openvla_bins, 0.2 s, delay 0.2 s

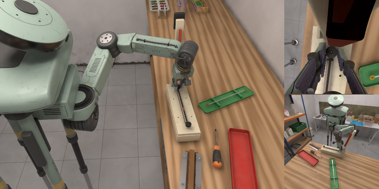R 178 -45 1213, -4 52 85, 98 -14 13, 23. Base. Camera 889, -1 -73 -68

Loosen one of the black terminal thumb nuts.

129 128 128 127 100 102 28 128 128 128
